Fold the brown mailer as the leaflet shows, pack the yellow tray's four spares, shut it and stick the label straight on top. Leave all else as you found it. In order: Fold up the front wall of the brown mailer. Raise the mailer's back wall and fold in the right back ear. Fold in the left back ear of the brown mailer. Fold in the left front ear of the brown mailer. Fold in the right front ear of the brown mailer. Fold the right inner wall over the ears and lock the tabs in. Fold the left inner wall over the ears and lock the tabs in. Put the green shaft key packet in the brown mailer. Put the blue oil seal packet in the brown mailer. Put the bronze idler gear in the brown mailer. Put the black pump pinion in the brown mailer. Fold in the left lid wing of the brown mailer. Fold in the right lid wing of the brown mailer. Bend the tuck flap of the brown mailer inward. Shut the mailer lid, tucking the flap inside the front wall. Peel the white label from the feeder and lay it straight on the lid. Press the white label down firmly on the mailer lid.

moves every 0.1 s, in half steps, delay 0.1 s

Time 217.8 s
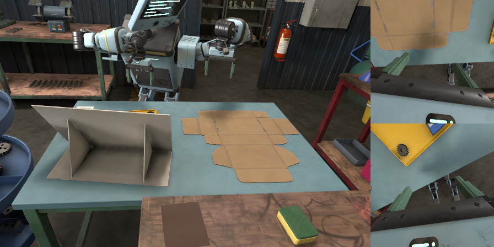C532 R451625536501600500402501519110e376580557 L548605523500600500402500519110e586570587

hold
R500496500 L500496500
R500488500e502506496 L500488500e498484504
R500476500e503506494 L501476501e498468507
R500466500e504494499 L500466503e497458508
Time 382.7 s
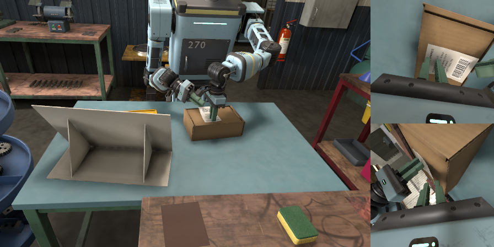C532 R532631496581537454487587549014e458636590 L539637475500600499476501597014e601573521

R458480511 L491480535
R430464488 L489490556
R416460476500498500500 L491516543
R415460472500498500530 L495532518
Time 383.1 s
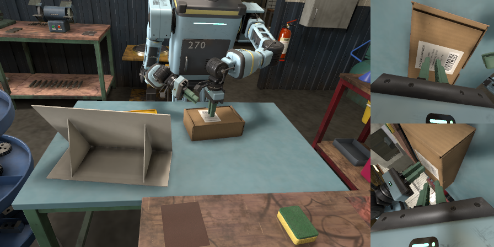C532 R522627500580537454487587548014e451635593 L537635482500600500476500597014e604572521

R414458471e443486468 L500526503
R422460474e452486471 L500510500
R451476482 L500496503
L498482510
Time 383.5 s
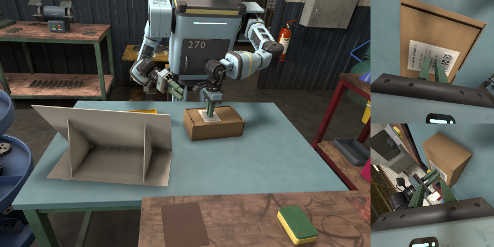C532 R505619494581537454487587548040e438632585 L536637484500600499475501597014e604573521

L493478534
R501500501 L489490556e514494501
L490516545
L495532518
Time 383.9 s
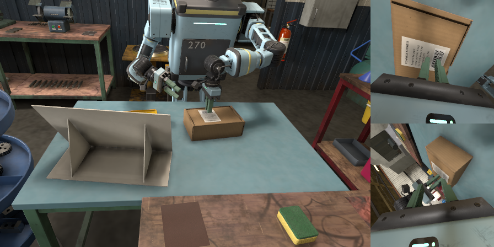C532 R501617493581537454487587548044e437631584 L535635491500600500475500597014e606572521

L498524504
L500510500
hold
hold
hold
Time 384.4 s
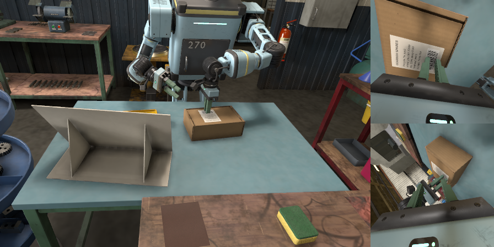C532 R501617493581537454487587548044e437631584 L534638494500600500475500597014e606574521

L501468499
L507426496500502500536
L527406494497500500500
L551418499494500500500
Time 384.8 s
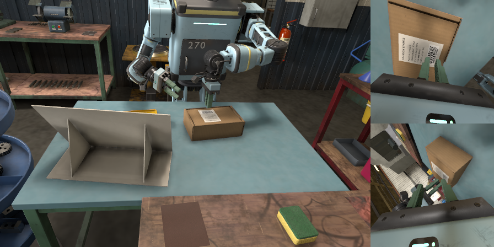C532 R501617493581537454488587548044e437631584 L535628493500600499476501597014e607570521

L573438503490500498500e570458512
L588456504489500497500e583464519
L595466506489500497500e588472528
L596468507489500497500
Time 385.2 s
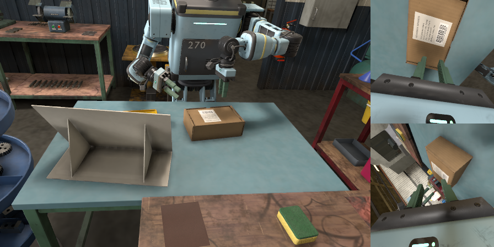C532 R501617493581537454487587549044e437631584 L552615494502600492476509597037e622561524

L597464506489500497500
L589470505489500497500
L554482502
L517494501
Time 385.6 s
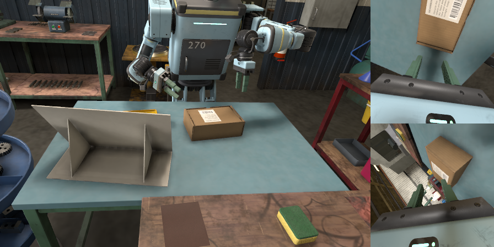C532 R501617493581537454487587548044e437631584 L571608496504598483476517596050e640557533

hold
hold
hold
hold
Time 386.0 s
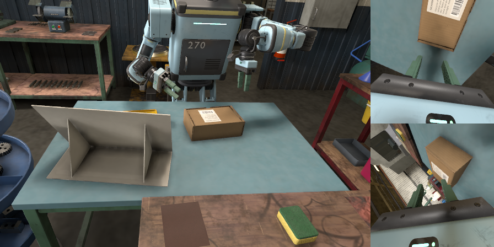C532 R501617493581537454487587548044e437631584 L572608496504599483476517596050e642557534

hold
hold
hold
hold
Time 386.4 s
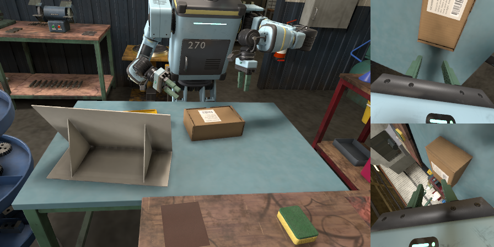C532 R501617493581537454487587548044e437631584 L572608496504599483476517596050e642557534

hold
hold
hold
hold
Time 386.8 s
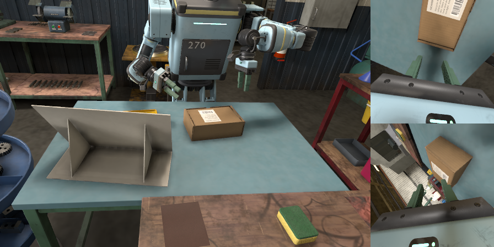C532 R501617493581537454487587548044e437631584 L572608496504599483476517596050e642557534

done
